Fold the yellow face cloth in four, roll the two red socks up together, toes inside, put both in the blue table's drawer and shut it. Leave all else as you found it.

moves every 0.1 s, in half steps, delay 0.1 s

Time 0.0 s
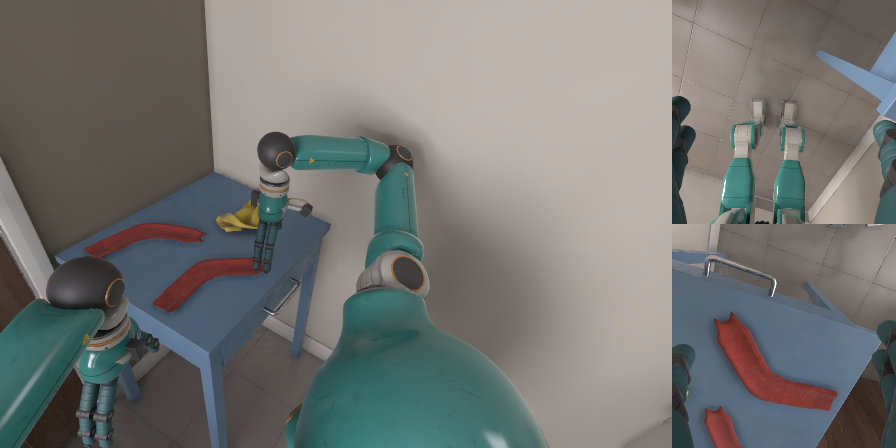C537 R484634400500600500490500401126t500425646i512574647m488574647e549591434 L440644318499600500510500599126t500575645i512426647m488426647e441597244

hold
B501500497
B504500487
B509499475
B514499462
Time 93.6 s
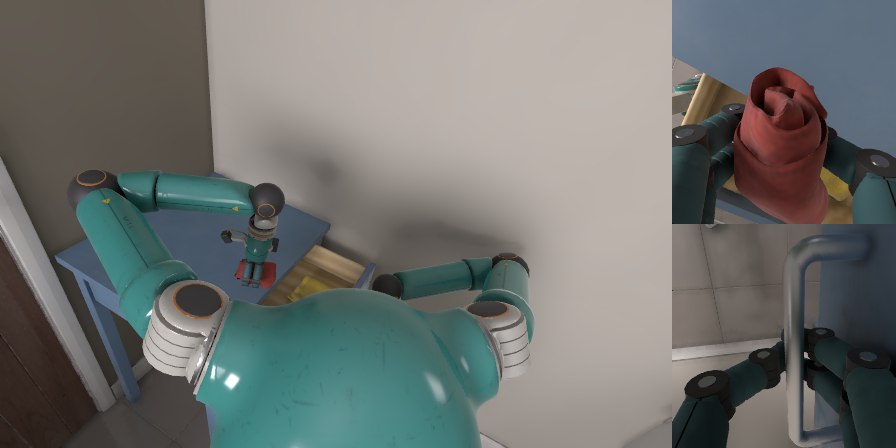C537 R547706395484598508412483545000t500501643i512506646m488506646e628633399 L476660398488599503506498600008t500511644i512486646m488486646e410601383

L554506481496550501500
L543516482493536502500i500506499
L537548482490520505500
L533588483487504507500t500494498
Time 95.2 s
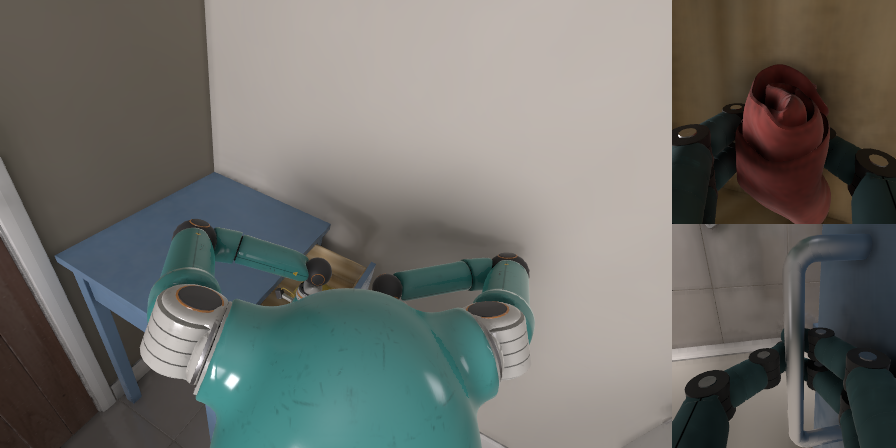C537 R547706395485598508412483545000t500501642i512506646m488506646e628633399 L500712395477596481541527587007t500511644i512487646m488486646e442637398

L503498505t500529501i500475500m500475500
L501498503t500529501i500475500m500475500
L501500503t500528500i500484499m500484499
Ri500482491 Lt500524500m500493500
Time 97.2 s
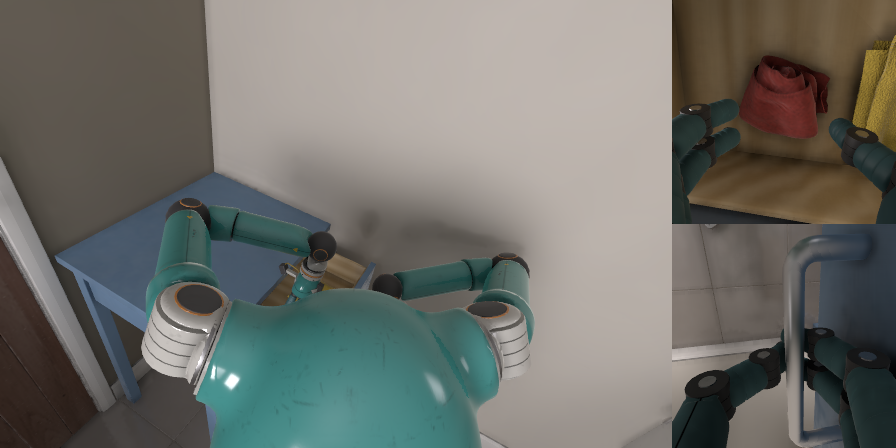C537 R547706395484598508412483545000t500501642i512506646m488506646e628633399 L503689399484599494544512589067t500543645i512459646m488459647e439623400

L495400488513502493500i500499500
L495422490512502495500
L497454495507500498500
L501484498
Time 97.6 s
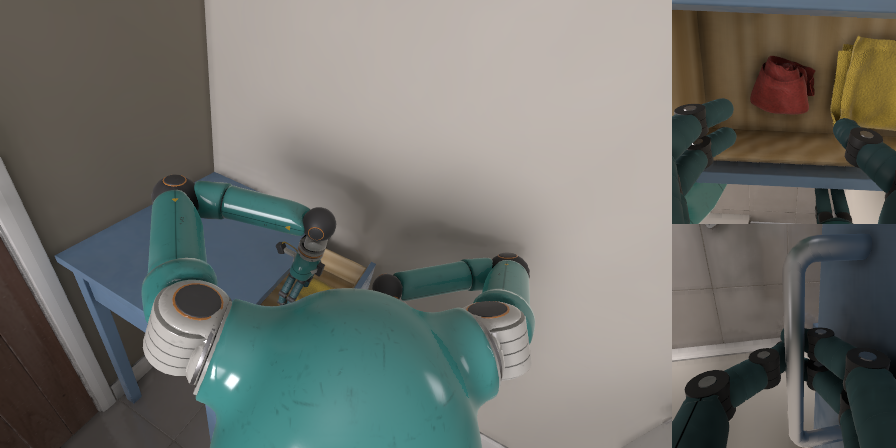C537 R547706395484598508412483545000t500501642i512506646m488506646e628633399 L502666397489599506546500589072t500545645i512456647m488457647e434608400

hold
hold
R497494501501500503500t500516489i500479489m500480489 L483482501
R490494505503500505500t500521485i500475486m500476487 L465464504
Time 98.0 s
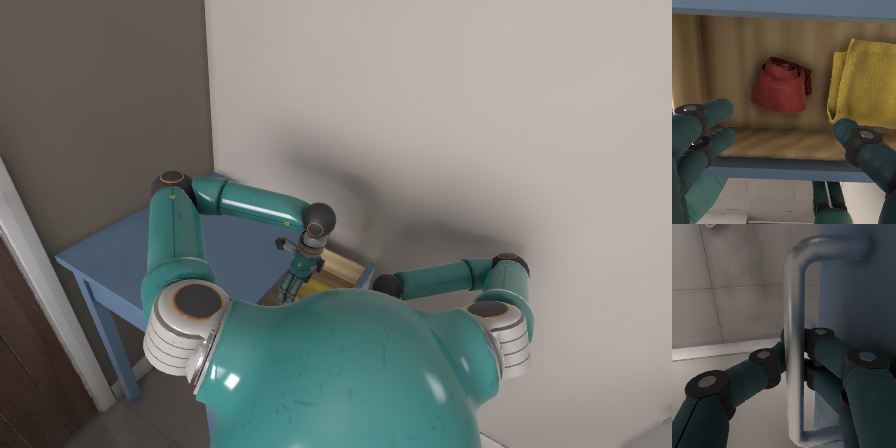C537 R547706395484598508412483545000t500501642i512506646m488506646e628633399 L502665397489599505546500589072t500545645i512456647m488457647e434608400

R480494510504500508500t500522484i500477488m500477487 L452460506
R467492517506500508500t500524483i500479488 L444466505
R452492525508500513500m500480488 L432476508
R437490533509500518500 L421486511
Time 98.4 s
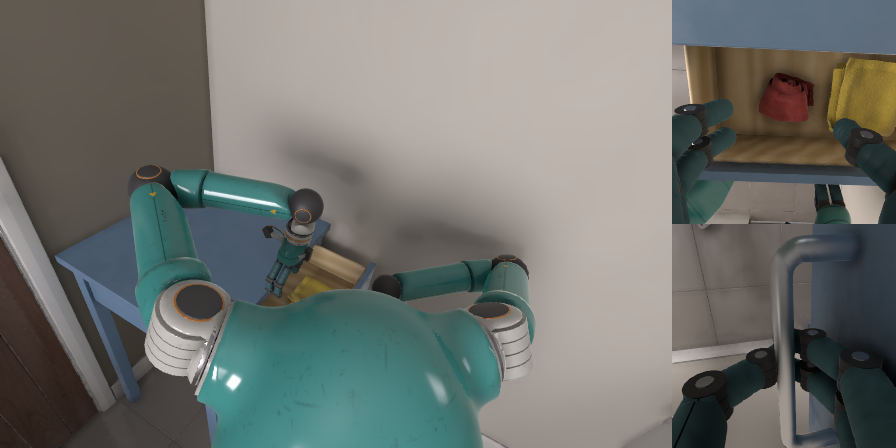C537 R544707396481598509413479545000t500499643i512500644m488500645e627634399 L493657398489599505546500589072t500545645i512456647m488457647e424603394

R425490539510500520500 L406492512
R415490544510500520500e456516520 L396492515
R407490548511500518500e447516523 L393494514
R405488550511500518500e443520522 L395496513
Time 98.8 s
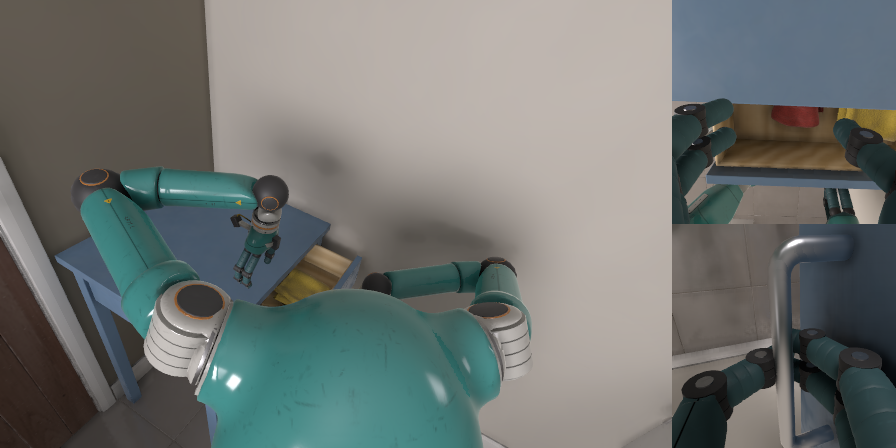C537 R531707403470594515417466544000t500499643i512500644m488500644e621638401 L473655401489599505546501589072t500545645i512456647m488457647e407601380

R405488548510500520500e446522517 L406498512
R410488545510500520500e450520513 L421498511
R420488542511500518500t500523484i500483490m500483490 L448496506502500501500
R432488535510500516500t500518489i500488493m500488493 L472500504
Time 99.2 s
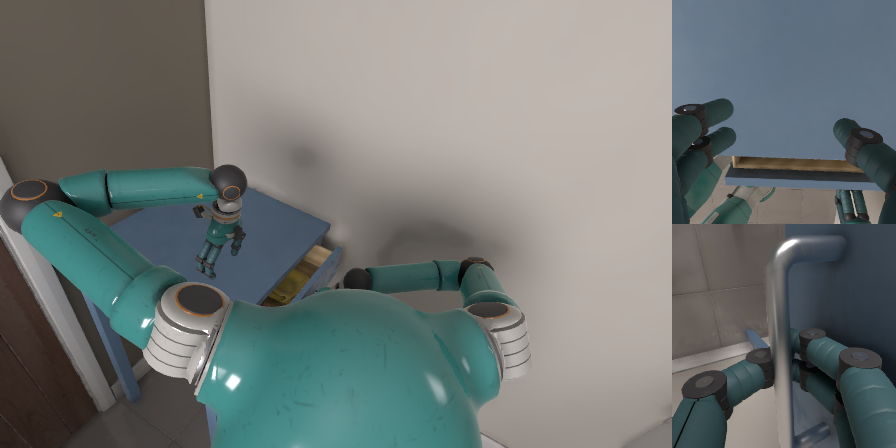C537 R514707412458588521422453541000t500499643i512500644m488500644e611643404 L453654403489599505546501589072t500545645i512456647m488457647e395597362

R442488530507498511500t500512493i500493496m500493496 L489500503
R447488527506498508500t500506496i500498498m500498498 L496500501500500500500
R452486525504500508500t500501500i500503501m500503501
R455484522505500506500t500505498i500501500m500501500
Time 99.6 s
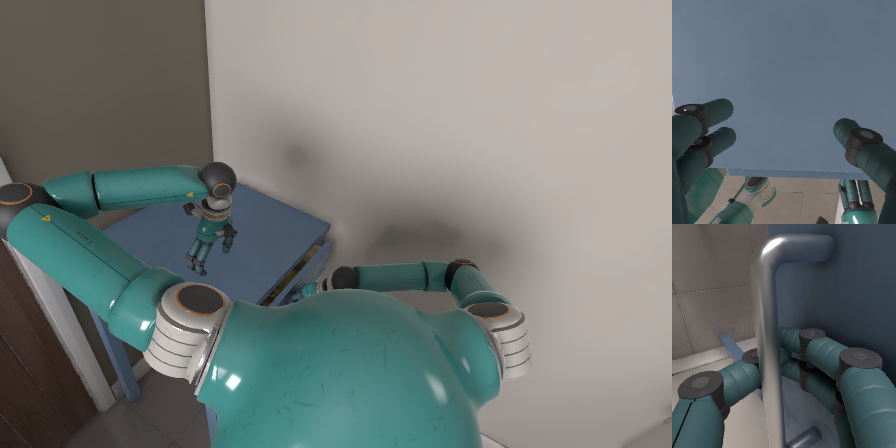C537 R503707418452584525426445539000t500496643i512500644m488500645e605647404 L449654403489599506546500589072t500545645i512456647m488457647e393596359

R460486519t500517491i500492495m500492495 L500502500
R465486516t500522486i500488492m500488492
R473486512t500513492i500496496m500496496
Rt500494499i500512501m500512501
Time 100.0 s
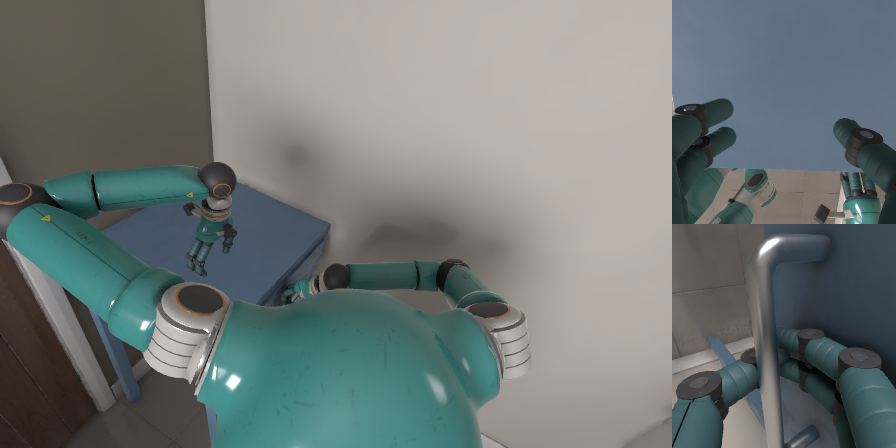C537 R497707421450582526427443538000t500496643i512499644m488499644e599648405 L449654403489599506546500589072t500545645i512456647m488457647e393597359

Rt500481503i500520503m500519503
Rt500479503i500523503m500522503
Rt500481503i500529504m500529504
R487492507t500493501i500529504m500529504
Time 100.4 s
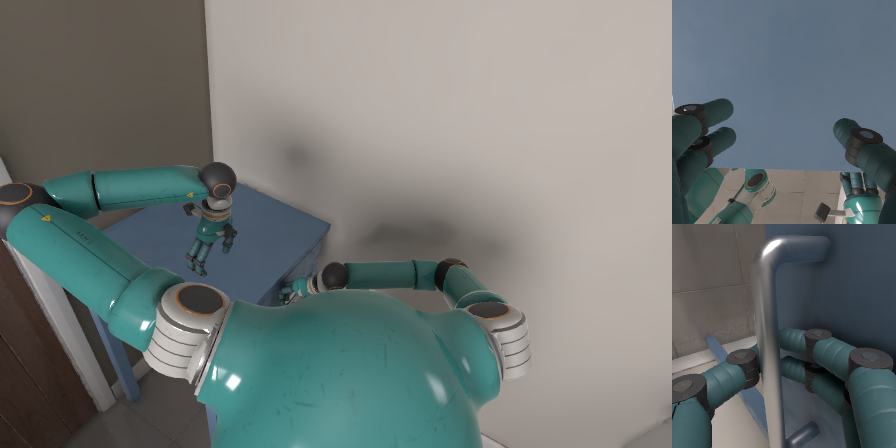C537 R497706421450582526427443538006t500482645i512505643m488505643e599648405 L449654403489599506546500589072t500545645i512456647m488457647e393596359

Rt500499500i500527504m500527503
Rt500502500i500523503m500523503
Ri500521503m500521502
hold
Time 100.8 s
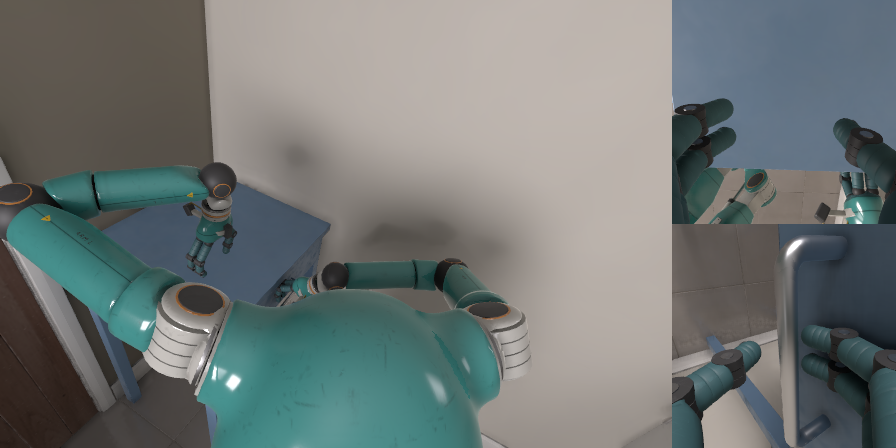C537 R497707421450583526427443538029t500475646i512521645m488521645e599648405 L449654403489599506546500589072t500545645i512456647m488457647e393597359

Rm500519502
Ri500518502
R482488509m500518503
Ri500517502
hold
Ri500516502m500516502
hold
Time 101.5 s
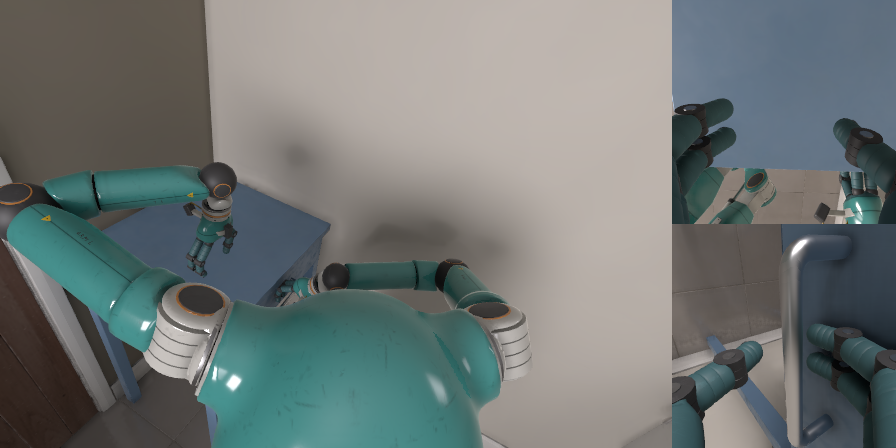C537 R497707421450582526427443538031t500476646i512524647m488524647e600648405 L449654403489599506546500589072t500545645i512456647m488457647e393597359

Ri500515502
Ri500515501m500515501
Ri500514501
L495502503
Rm500515502
Ri500514501 L495502503
Rm500515502
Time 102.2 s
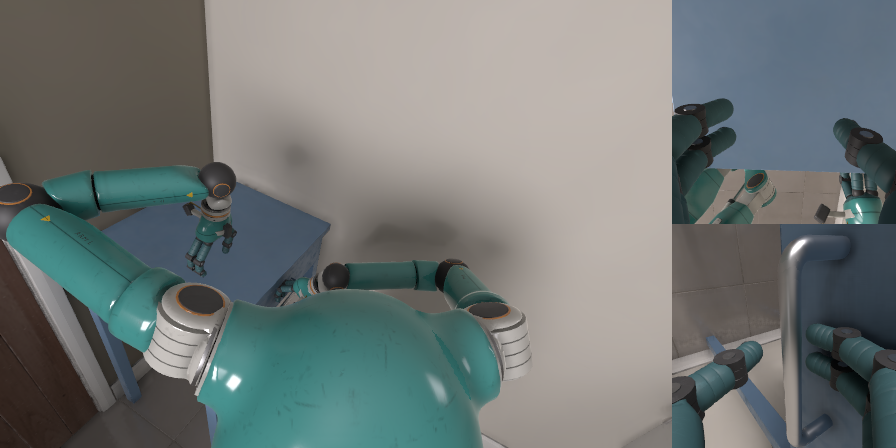C537 R497707421450582526427443538031t500476646i512524647m488524647e600648405 L449654403489599506546500589072t500545645i512456647m488457647e393597359

Ri500514501m500514501
hold
R486490506m500515501
R492490504m500515501
R501484498
R508476496
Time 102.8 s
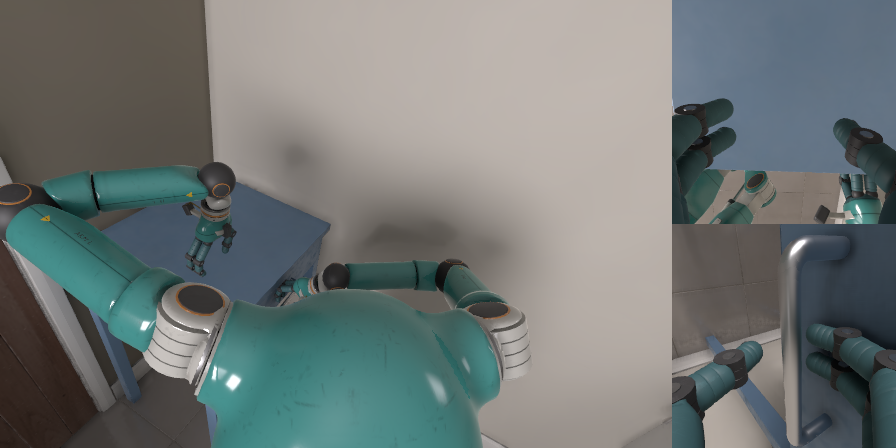C537 R498706421449582527427443538033t500476646i512526647m488526647e601648405 L448654404489599506546500589072t500545645i512456647m488457647e393597359

R515468492i500509501m500509501
R522460490i500503500m500504500
R532452485t500500499i500498498m500498498e532466506
R542442480t500505498i500490497m500490497e543458503
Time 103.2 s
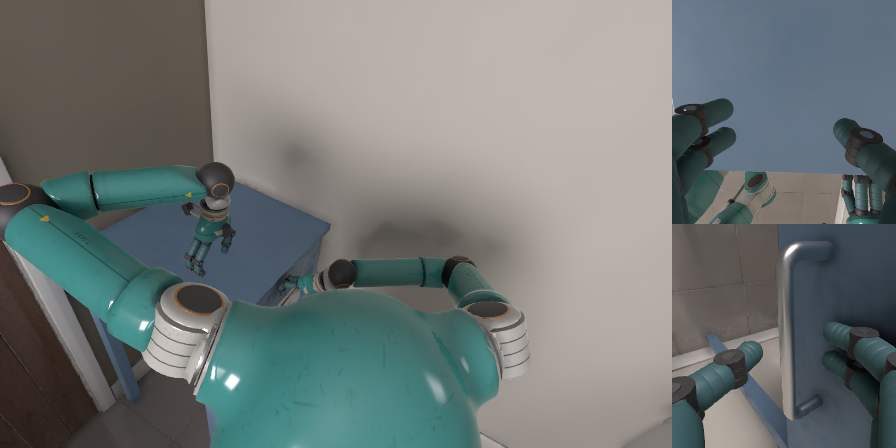C537 R500700419449582527427443537043t500476646i512536648m488536648e604645406 L448654404489599506546500589072t500545645i512456647m488457647e393597359

R553436473m500490498e552454500
R560430469498500499500t500501499i500494499m500494499
R562430469t500492501i500501500m500501500
R554438475t500489502i500503501m500504501
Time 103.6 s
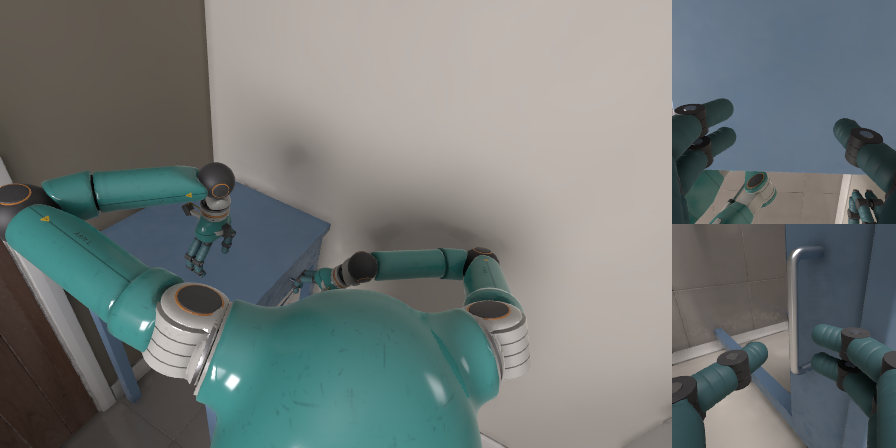C537 R512686413449582526427443538030t500480644i512527646m488527646e615635405 L448654404489599505546500589072t500545645i512456647m488457647e393597359

R538456480
R518478491i500502501
hold
hold
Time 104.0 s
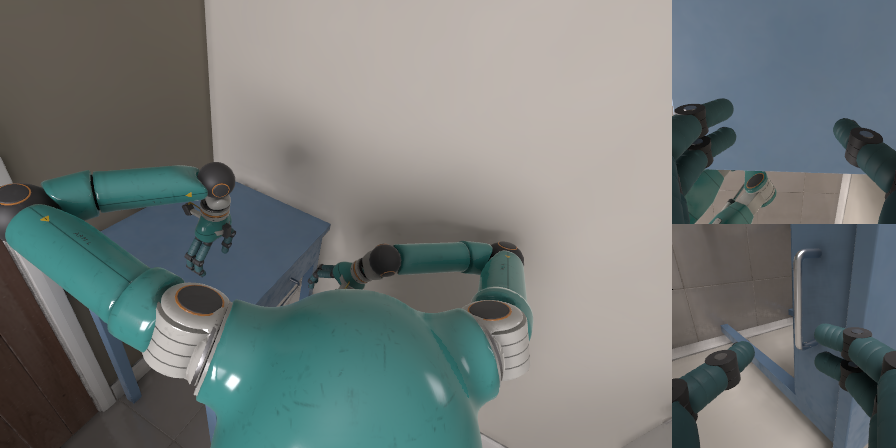C537 R520677409449582526427443538044t500469646i512530646m488530647e623628403 L448654404489599506546500589072t500545645i512456647m488457647e393597359

hold
hold
hold
hold
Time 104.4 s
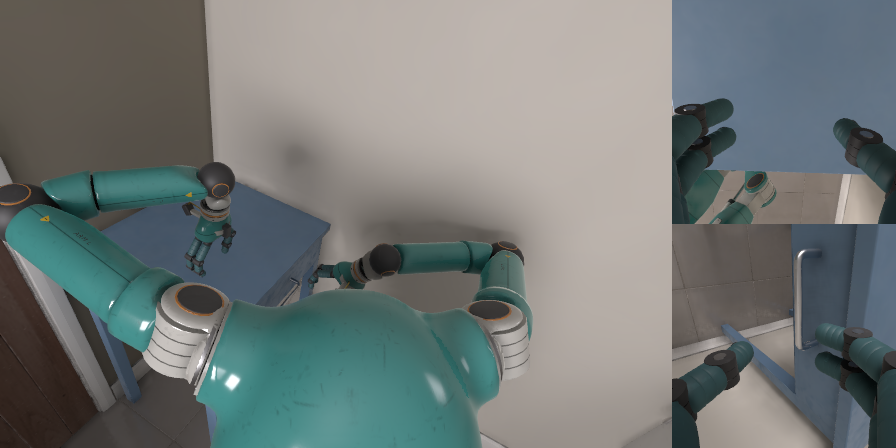C537 R520677409449582526427443538044t500469646i512530647m488531647e623628403 L448654404489599506546500589072t500545645i512456647m488457647e393597359

hold
hold
hold
hold
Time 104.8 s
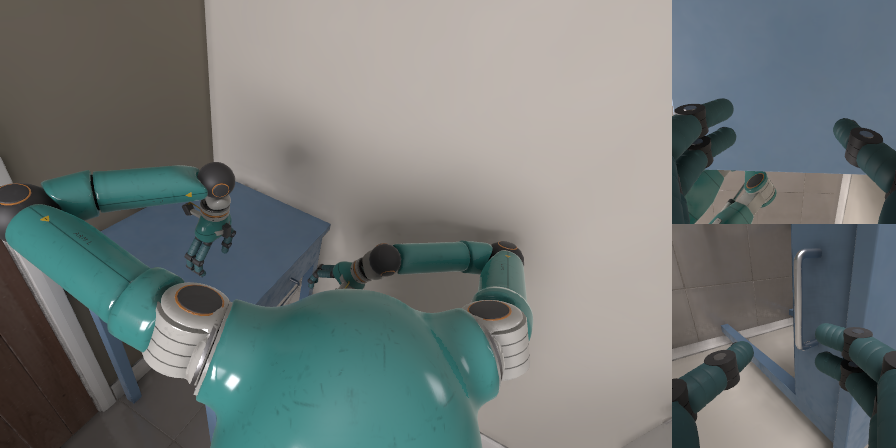C537 R520677409449582526427443538044t500469646i512530647m488531647e623628403 L448654404489599506546500589072t500545645i512456647m488457647e393597359

done
